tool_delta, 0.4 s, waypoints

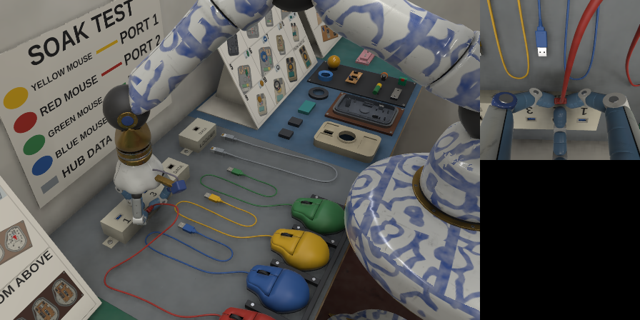R -189 637 594, -3 100 3, -85 0 -52, 12, tips 0 -16 133, 13 9 133, -10 6 131. Base. Camera 675, 0 65 76, 100 0 0

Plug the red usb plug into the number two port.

R498501499500500500488t500503498i497498498m500500500 B500500500
